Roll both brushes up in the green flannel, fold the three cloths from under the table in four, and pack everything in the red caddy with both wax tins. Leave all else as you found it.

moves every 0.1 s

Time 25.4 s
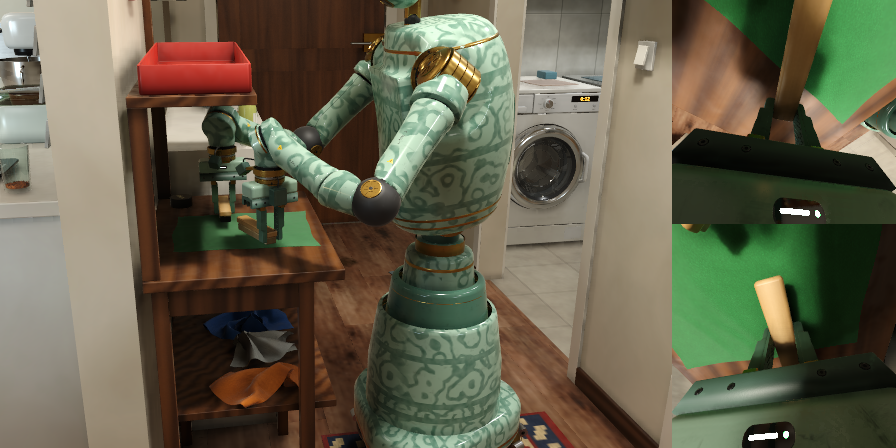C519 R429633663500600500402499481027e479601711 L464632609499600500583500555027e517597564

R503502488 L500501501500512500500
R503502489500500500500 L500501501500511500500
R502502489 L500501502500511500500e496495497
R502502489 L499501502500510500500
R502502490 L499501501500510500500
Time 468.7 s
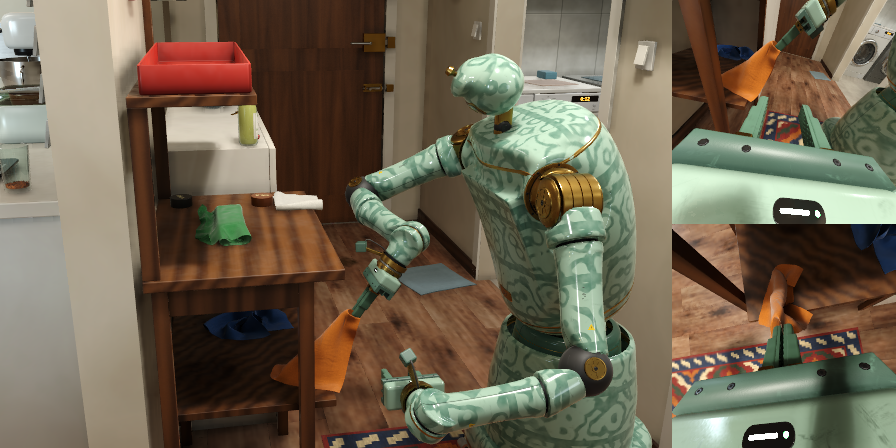C519 R509684628443581489481499598002e516632700 L530687566481517597598500519044e610664528

R511480507501500493500e493484503
R511480507501500493500e493482502
R509481506502500493500
R508481506502500494500
R507481505502500494500
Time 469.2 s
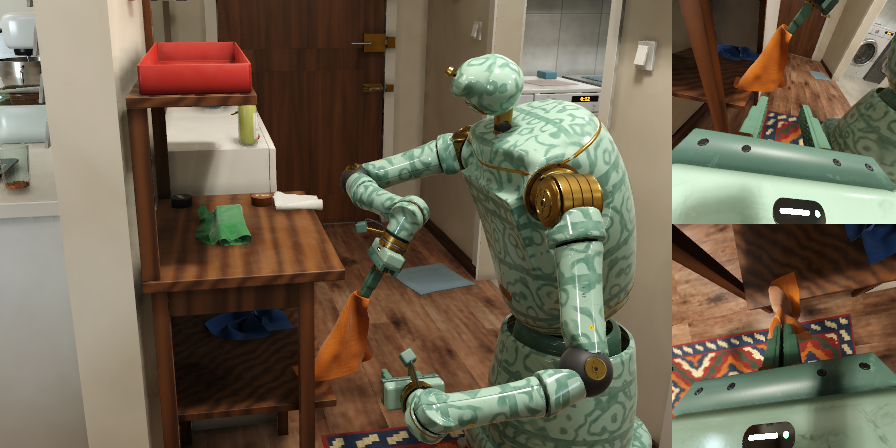C519 R513674631452587491480500598002e513624702 L530687566481517597598500519044e610664528

R505480504502500494500
R504481504502500494500e493474501
R503482504501501495500e494474501
R503482504501501496500
R503482503501500496500
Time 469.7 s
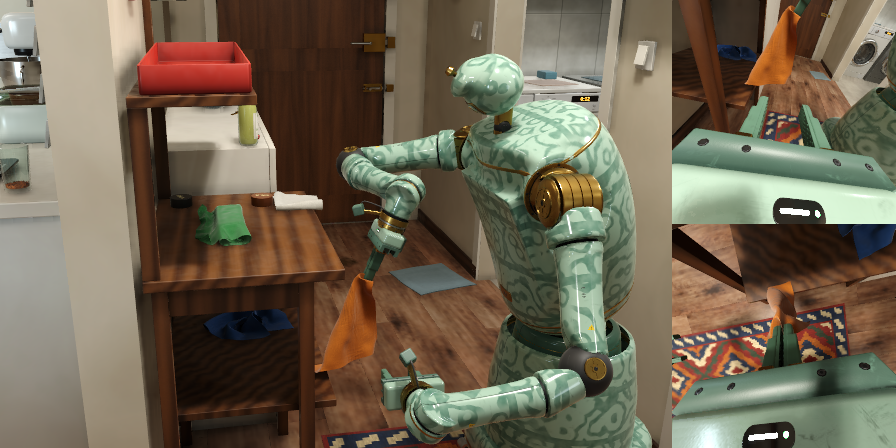C519 R515663633462592493481499598002e510613703 L530687566481517597598500519044e610664528

R503483503501500496500
R502483503501500496500
R502484502501500496500
R502485502501500497500
R501486502501500497500
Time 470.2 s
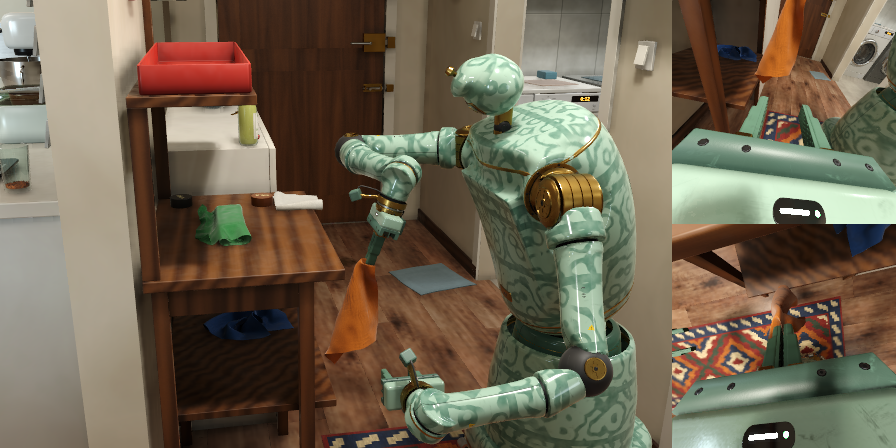C519 R517654634468594494481499598002e509604704 L530687566481517597598500519044e610664528

R501486502501500497500
R501486501501500497500
R501487501500500497500
R501489501500500497500
R500490501501500498500
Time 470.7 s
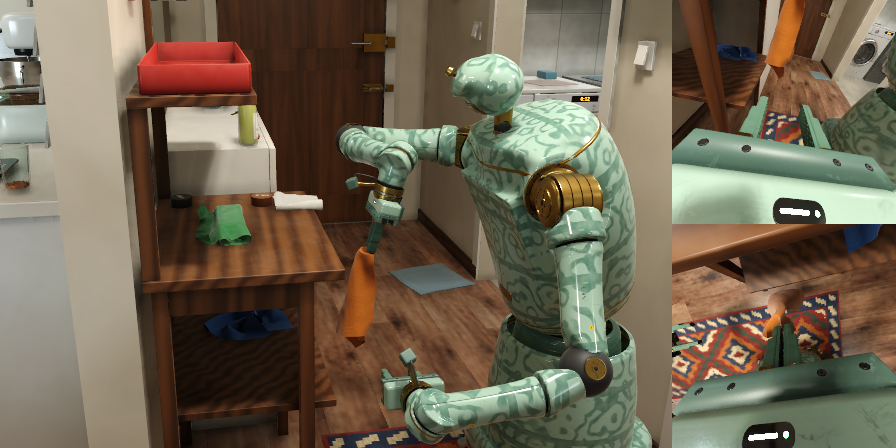C519 R517647634473596495481500598002e509598705 L530687566481517597598500519044e610664528

R500491501501500498500
hold
hold
hold
hold
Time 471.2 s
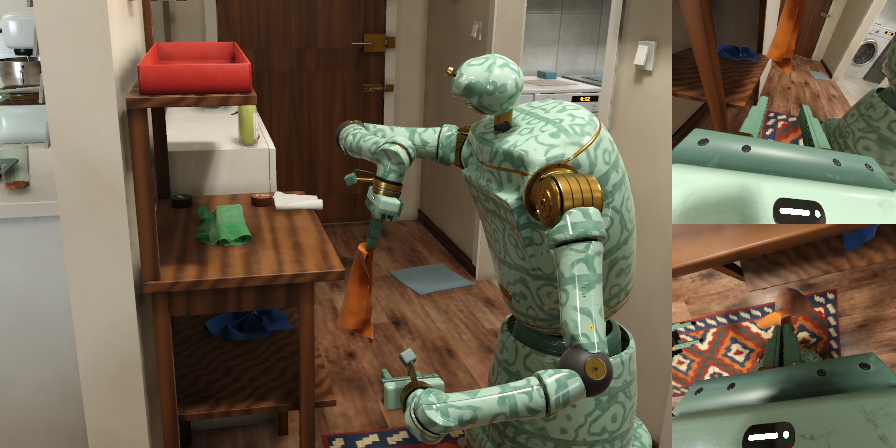C519 R517645634475597496481500598002e509595705 L530687566481517597598500519044e610664528

hold
hold
hold
hold
hold
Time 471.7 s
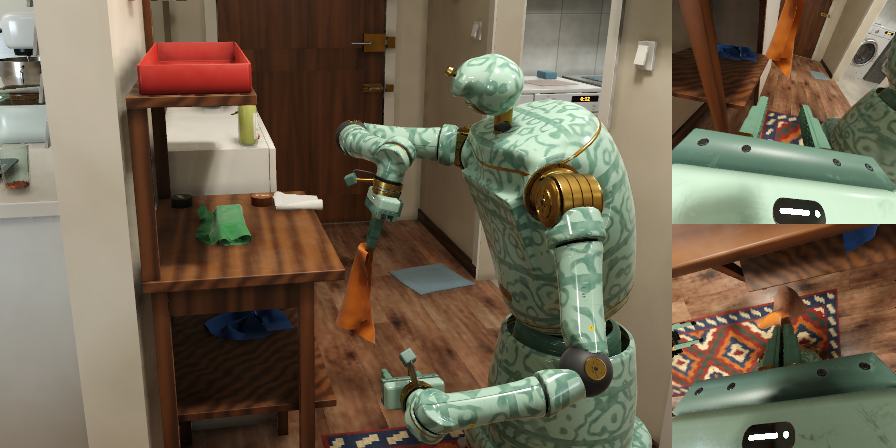C519 R517645634475597496481500598002e509595705 L530687566481517597598500519044e610664528

hold
hold
hold
hold
hold
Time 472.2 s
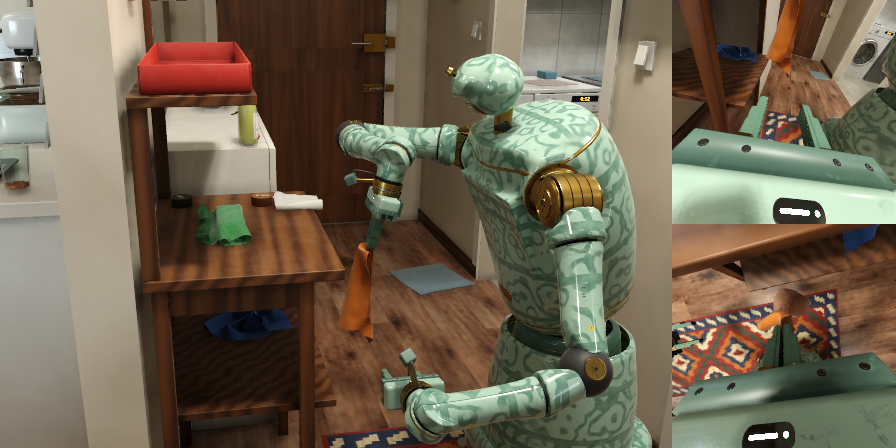C519 R517645634475597496481500598002e509595705 L530687566481517597598500519044e610664528

hold
hold
hold
hold
hold
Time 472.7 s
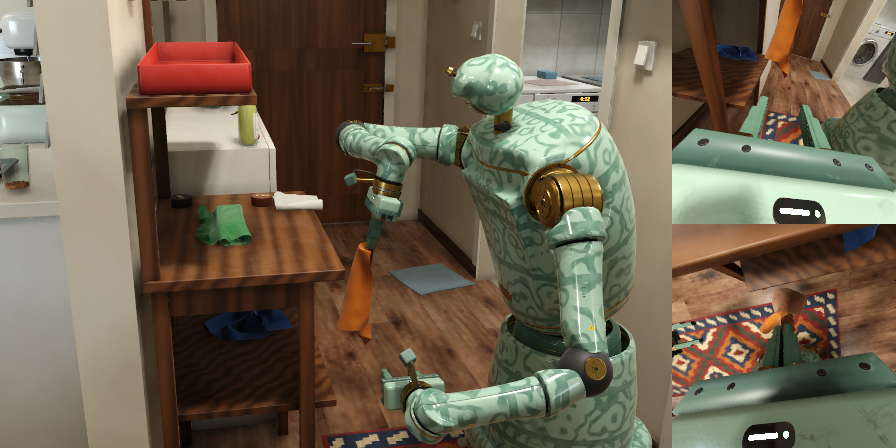C519 R517645634475597496481500598002e509595705 L530687566481517597598500519044e610664528

hold
hold
hold
hold
hold
hold
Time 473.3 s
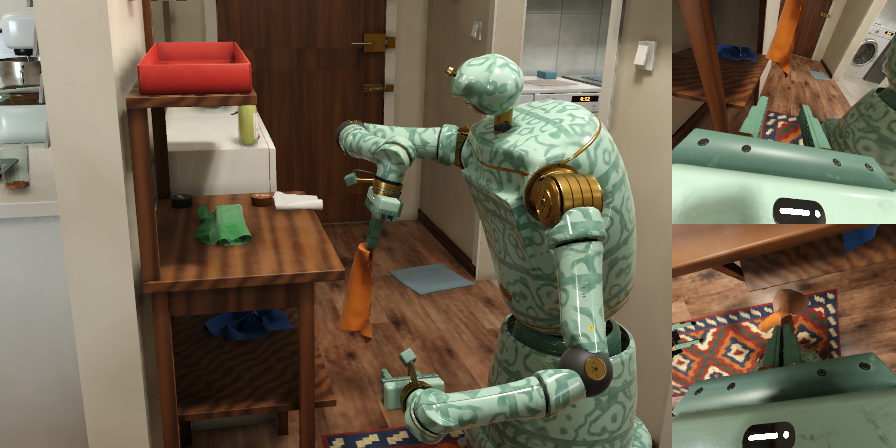C519 R517645634475597496481500598002e509595705 L530687566481517597598500519044e610664528

hold
hold
hold
hold
hold
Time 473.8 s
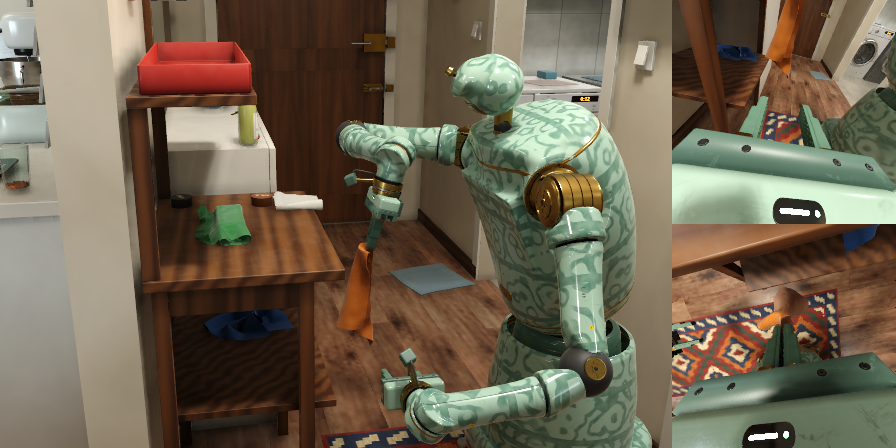C519 R517645634475597496481500598002e509595705 L530687566481517597598500519044e610664528

hold
hold
hold
hold
hold
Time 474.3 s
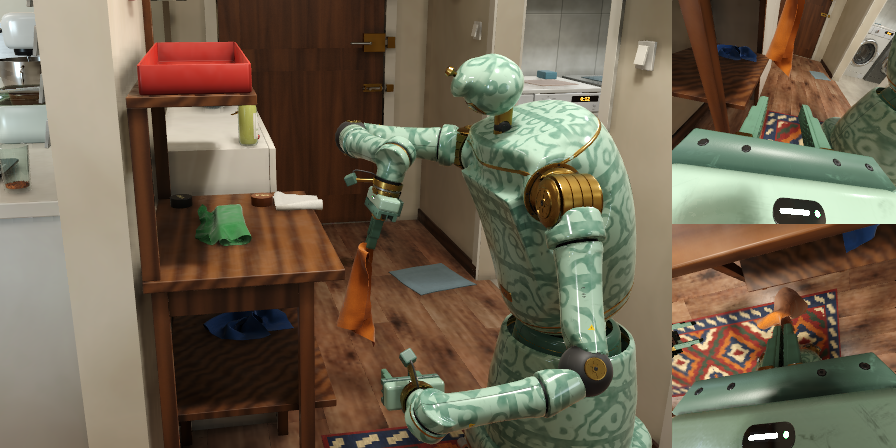C519 R517645634475597496481500598002e509595705 L530687566481517597598500519044e610664528

hold
hold
hold
hold
hold
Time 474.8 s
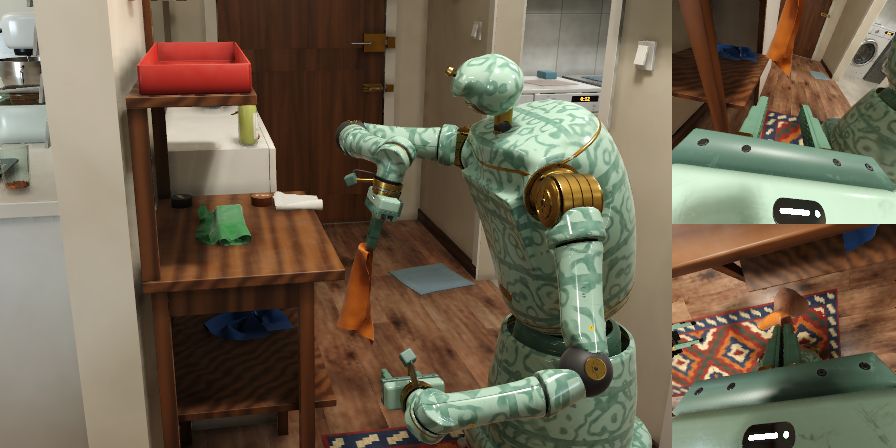C519 R517645634475597496481500598002e509595705 L530687566481517597598500519044e610664528

hold
hold
hold
hold
hold
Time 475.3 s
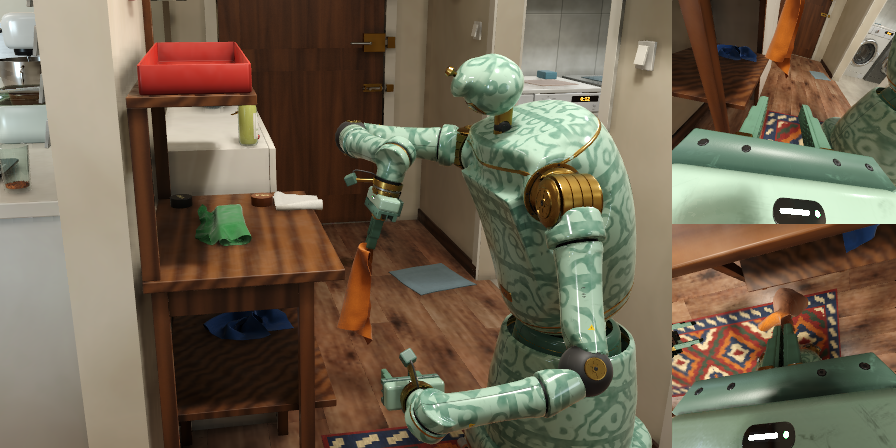C519 R517645634475597496481500598002e509595705 L530687566481517597598500519044e610664528

hold
hold
hold
R500500500500502500500 L502501505501498501500
R499501499500503500500e500500498 L503502510502496501500
R498501499500505500500e499500498 L504503514502494502500
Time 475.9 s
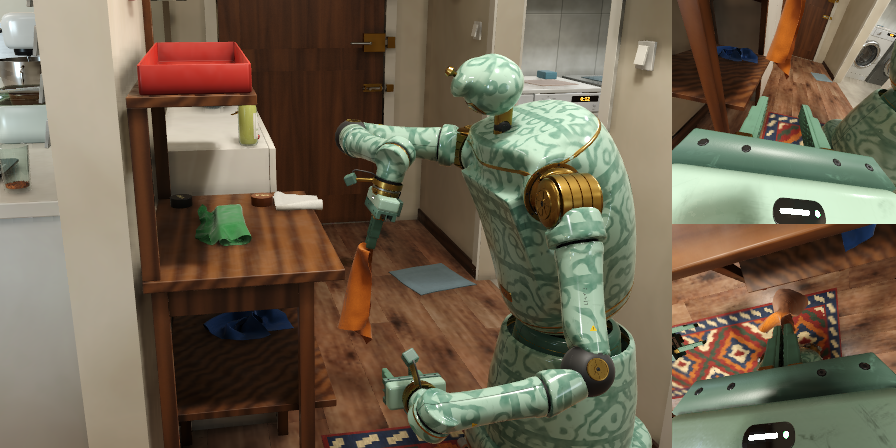C519 R517645634475597496483500598002e509595705 L531688567479516596598500521044e612665529

R498501499500506501500 L504503515502493502497
R498501499500506501500 L505503517503492502500
R498500499500506500500 L504502518503492502500
R498500499500507500500 L504503520503492503500
R498501499500508500500 L503504521503491503500
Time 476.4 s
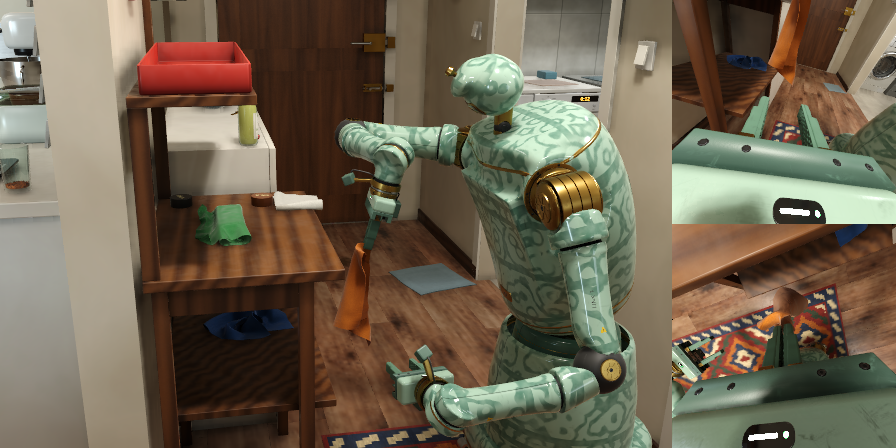C519 R515645634474597499494500600002e509594703 L533689577465510593594503535041e622670540

R498501499500508500500 L502504521504490503500
R498500499500508500500 L502504522504490503496
R498500499500508500500 L501504522504490503500
R498501499500509500500 L499504523504489503500
R498501499500509500500 L498503523504489503500
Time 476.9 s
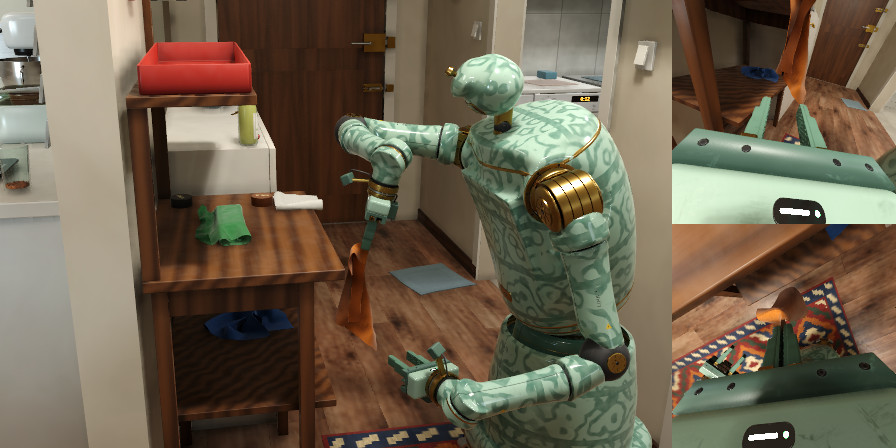C519 R514645633475597503509499600002e508591700 L533690588448502585585504552037e630673558

R498501499500509501500 L497503524504489503500
R499501500500509501500 L496503524503489503500
R499501500500508500500e500497497 L496503522503490502497
R500500500500505500500 L497502514502494501500e505498517
L499502505501498501500e504498495
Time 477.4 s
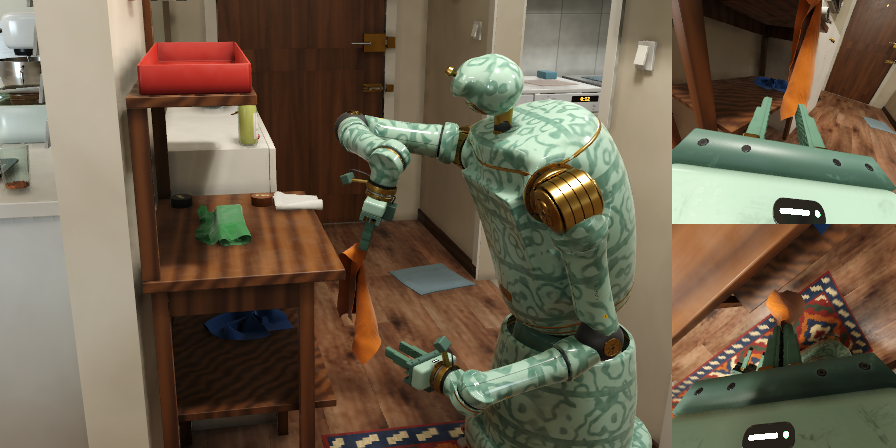C519 R513645633475597507523500597002e508589698 L531691599434494575575504566034e634673575

R500501499500501500500 L500502502501499501500e504499486
R500501500500504500500 L497502509502496501500e504498503
R500501500500506500500 L494502516502492502500e503498521
R500500500500505500500 L495501513502494502500e503498514
Le503499494
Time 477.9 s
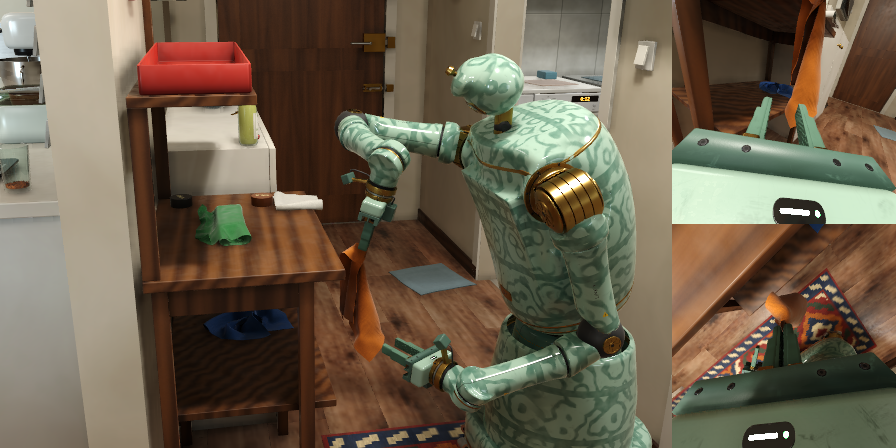C519 R513645633475597508529500596002e508587697 L529692604429491570569504572034e635672577

R500501500500501500500 L499501502501499500497e503500487
R500501500500503500500 L496502509502495501500e502499505
R500501501500506500500e501490498 L493502515502493502500e500499521
L495502512e500499512
L499501504501498501500e502500493
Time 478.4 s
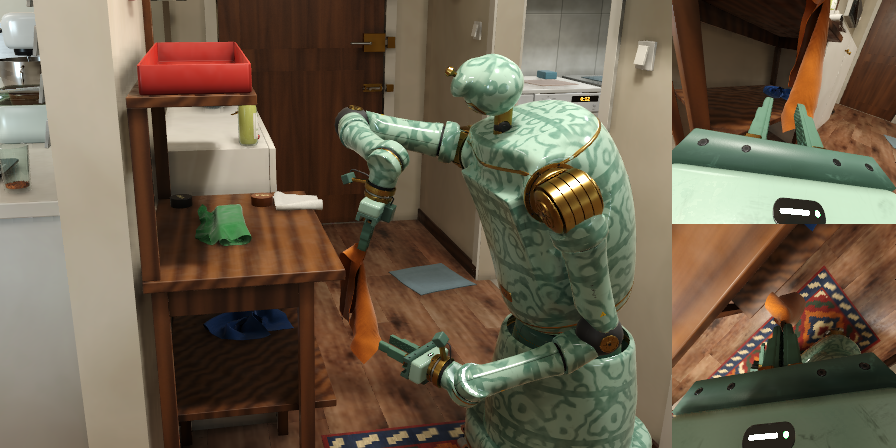C519 R513645633476597510535500594002e509585697 L527692609424487564564504577031e635672579

R501501499500501500500 L499501502501498500500e502500488
R500501500500504500500 L495502509502495501500e499500505
R500500500500506500500e502489497 L492502514502493502500e497499515
L494501510e498500504
Le500501489
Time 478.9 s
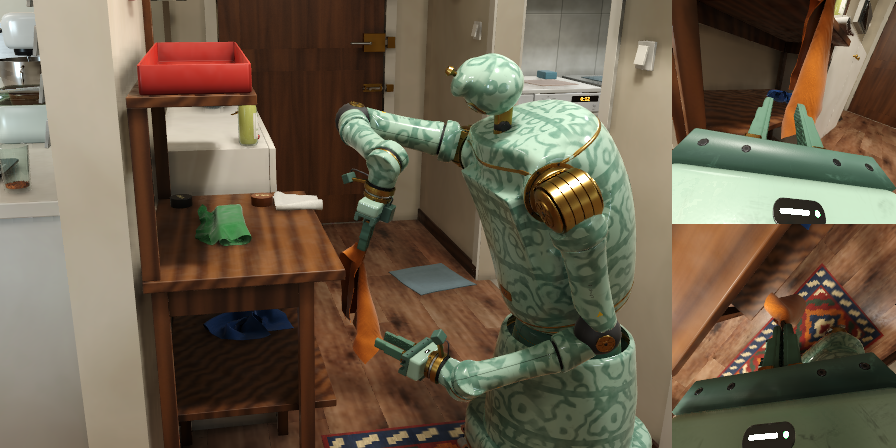C519 R513645633477597511541500591002e509582696 L524692613420484558558503581031e635672580

L498502503501498500500e499501491
L494502510502495501500e497500508
L493501513502494502500e495500514
L496501508e497501501
L499501502500499500497e499502488
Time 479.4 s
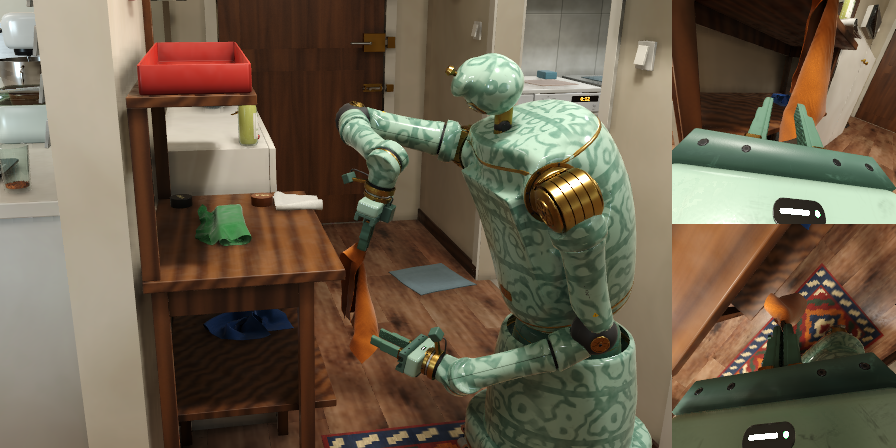C519 R513645633477597511540500591002e509583696 L522692616417482552553502585031e633672580

R501501500 L497502503501499500500e498502495
L493501509502496501500e494501510
L493501510501495502500e494500510
Le497501498
L500502501e498502489
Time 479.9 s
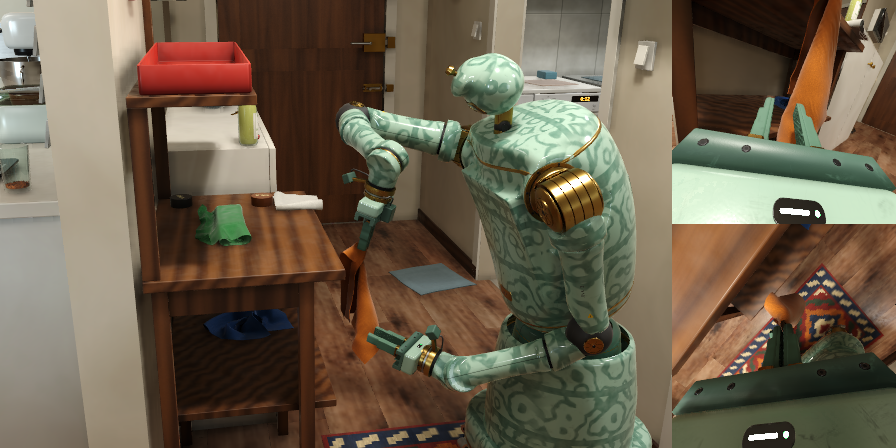C519 R513645633477597511540500591002e509583696 L520693619414480547548501588028e631673580

L497501503501499500500e497501498
L494501507502497501500e495500512
L495501507501497501500e496499514
Le499500506
L500501501
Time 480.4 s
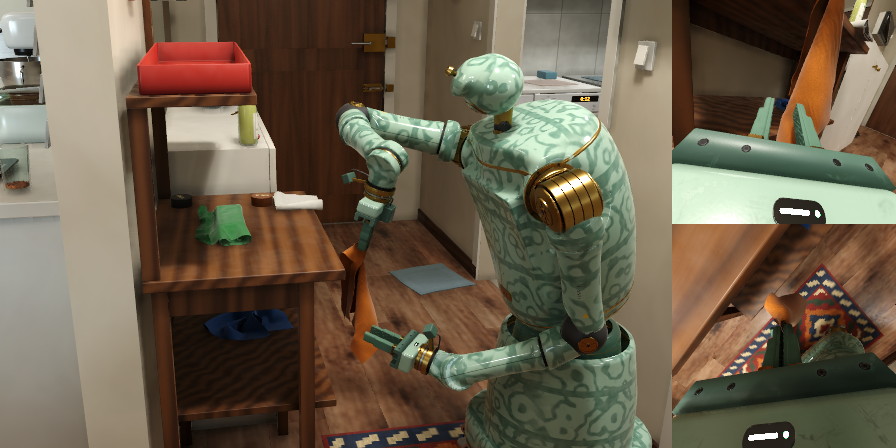C519 R513645633477597511540500591002e509583696 L518693621413478544545500589028e629673583

hold
hold
hold
hold
hold
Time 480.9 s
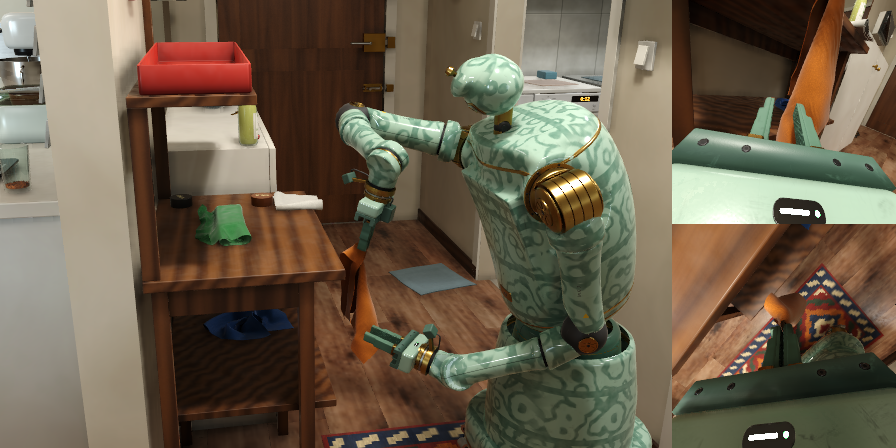C519 R513645633477597511540500591002e509583696 L518693622413478544545500589028e629673583

hold
hold
hold
hold
hold
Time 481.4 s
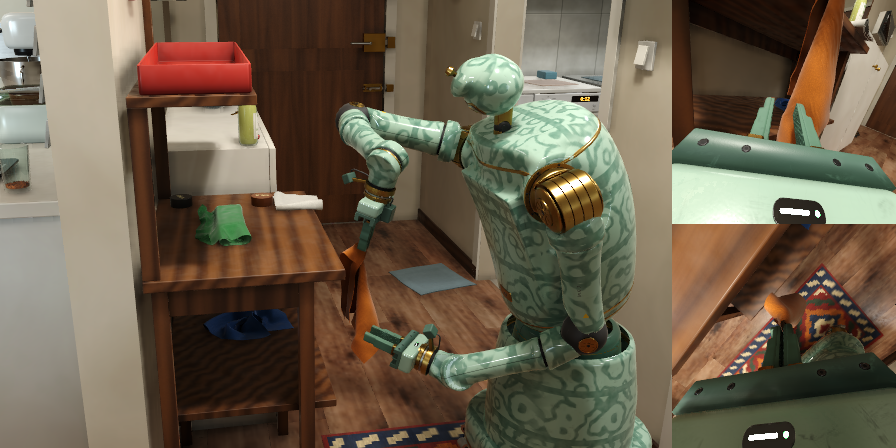C519 R513645633477597511540500591002e509583696 L518693622413478544545500589028e629673583

hold
hold
L498500500500503500500
L497500500500507500500
L495500500500511500500e488505479
L495499501500513500497e485505479
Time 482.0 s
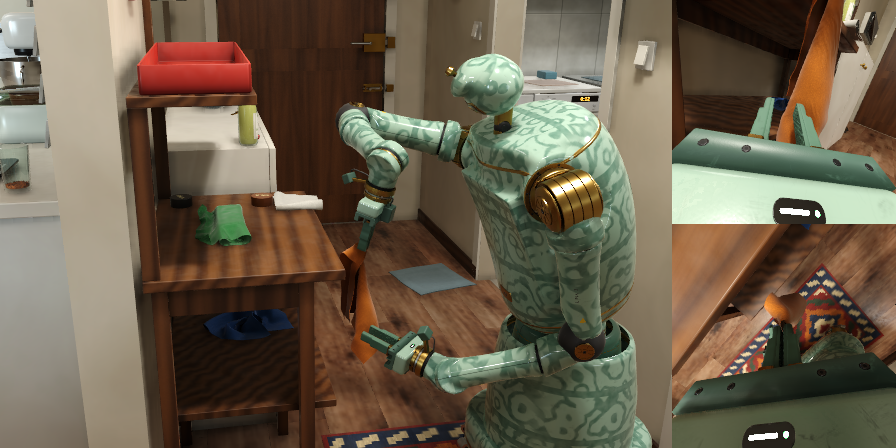C519 R513645633477597511540500591002e509583696 L516693622419478554555500583028e626675578

L494499501500514500500e482504478
L493499500500516499500e479504477
L493499500500516499500e476503478
L493500500500517500500e473502479
L493499501500517500500
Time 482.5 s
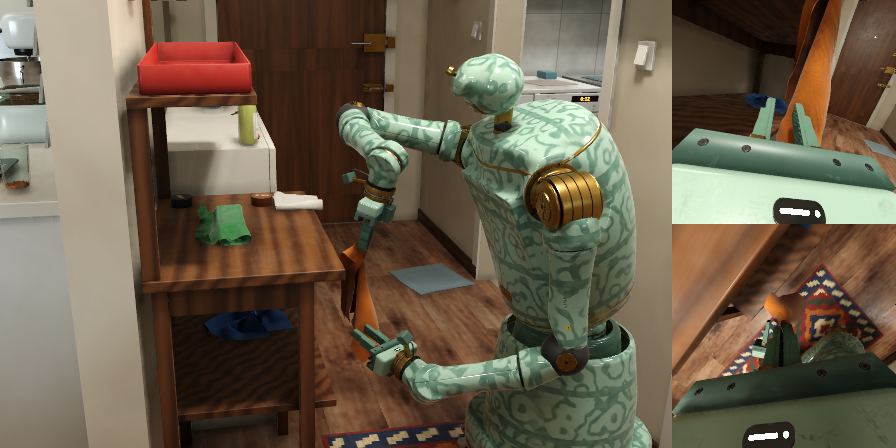C519 R513645633477597511540500591002e509583696 L513692622435479573574500567025e614677567

L493499501499516500497
L494499500499515500500
L495500500500514500500
L495500501500512499500e477497494
L496500501500509500500e482498499
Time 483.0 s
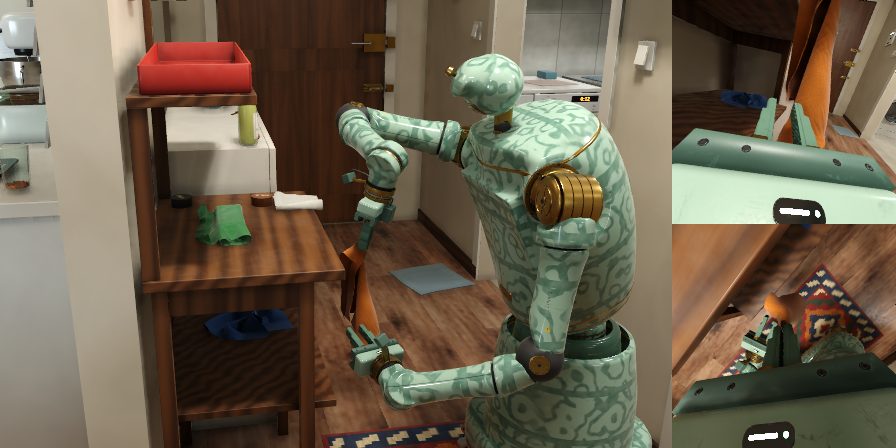C519 R513645633477597511540499591002e509583696 L510691622457479588590499544022e599676559

L498500500499505500500e490498500
hold
L500500500
L500501501500500500500
hold
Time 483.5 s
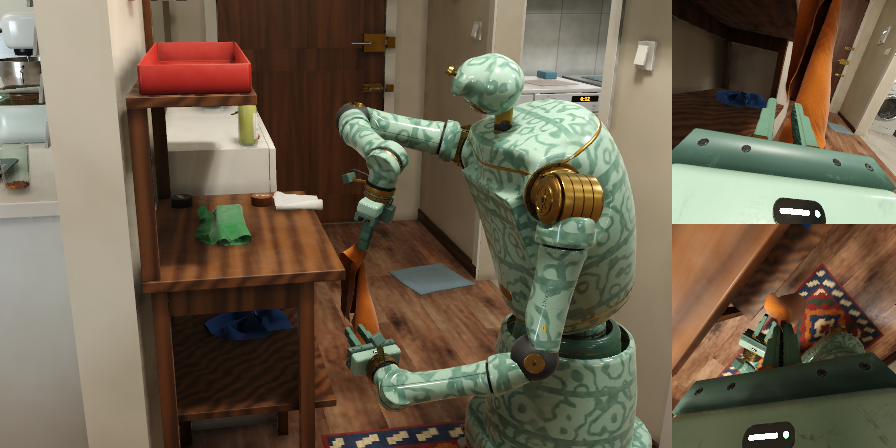C519 R513645633477597511540499591002e509583696 L509691622460480589591499541022e597675559

L499499505
L497498509
L496497512
L496498512
L496498512
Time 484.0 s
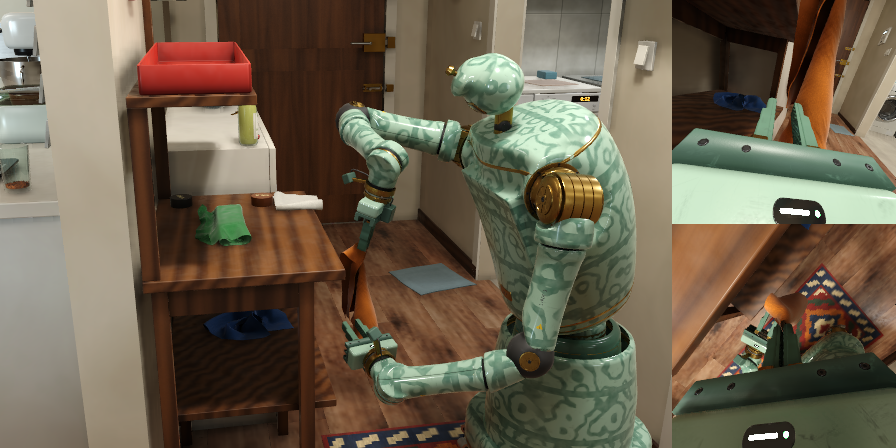C519 R513645633477597511540499591002e509583696 L507690627460480589591499541022e595675562

L496498512500501501500
L496497511
L496497511
L498499507
hold
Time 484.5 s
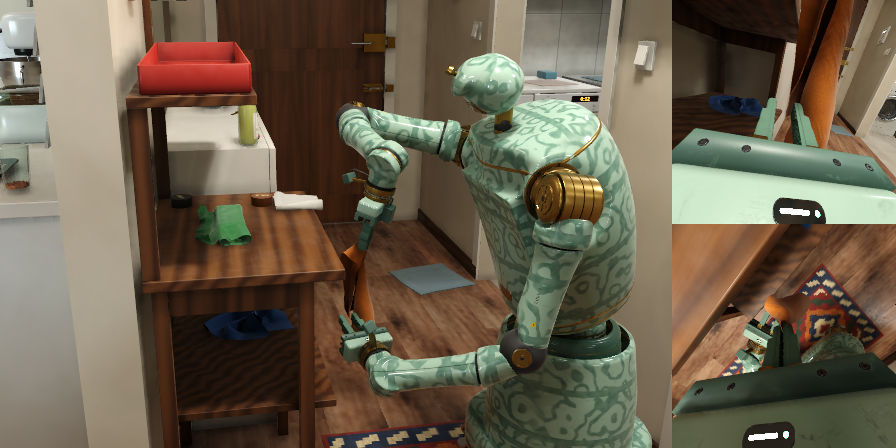C519 R513645633477597511540500591002e509583696 L506688632461480590592500540022e593675565

L500501500
hold
hold
hold
hold
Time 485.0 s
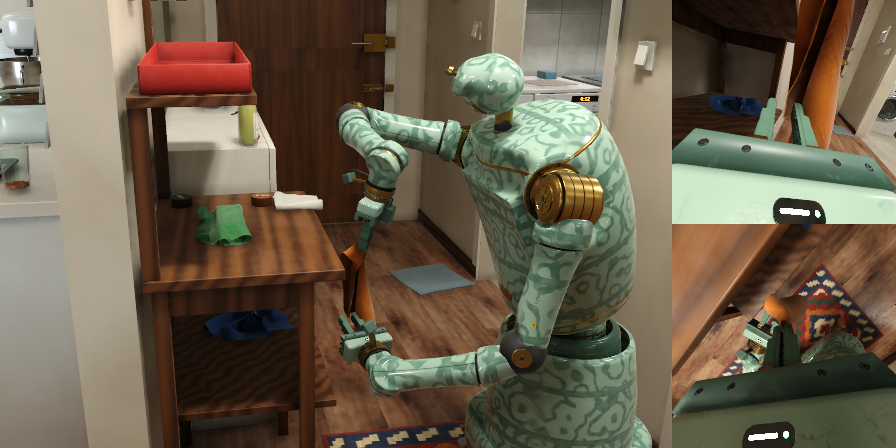C519 R513645633477597511540499591002e509583696 L505688632460480590591500540022e593675565

hold
hold
hold
hold
hold
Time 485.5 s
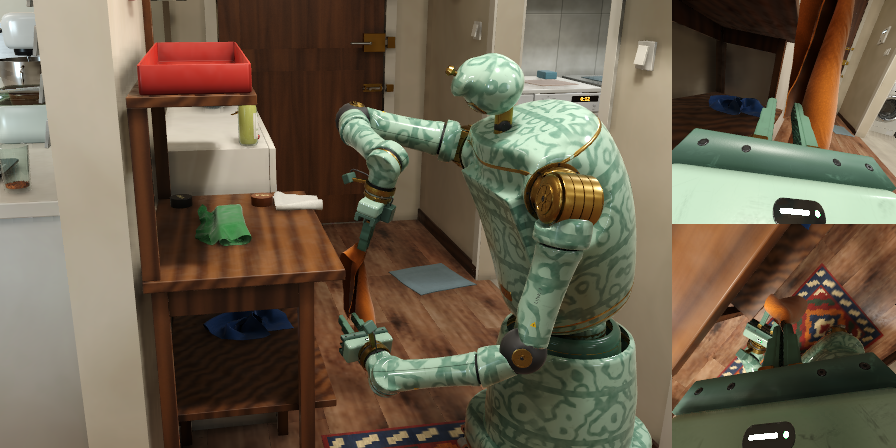C519 R513645633477597511540499591002e509583696 L505688632460480590591500540022e593675565

hold
hold
hold
hold
hold
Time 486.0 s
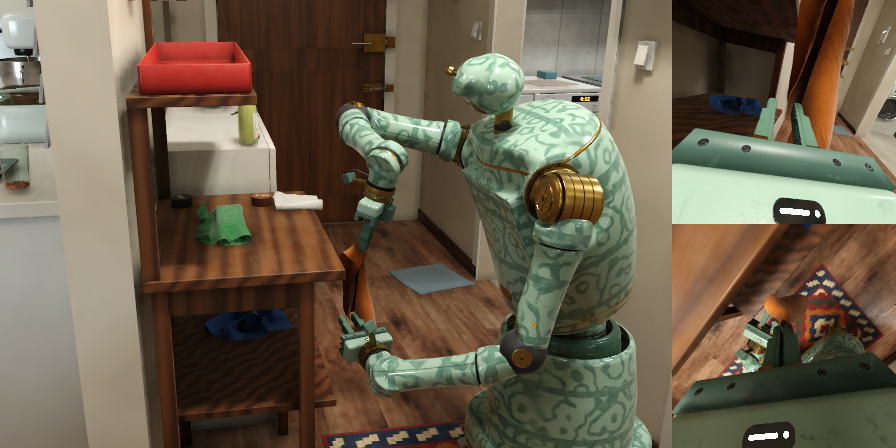C519 R513645633477597511540499591002e509583696 L505688632460480590591500540022e593675565

hold
hold
hold
hold
hold
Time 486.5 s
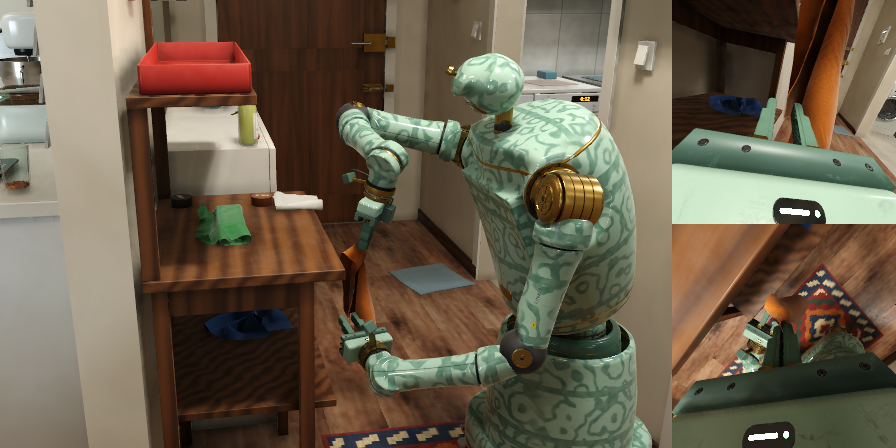C519 R513645633477597511540499591002e509583696 L505688632460480590591500540022e593675565

hold
L501499500
L501498499500499500491
L501498498
hold
hold
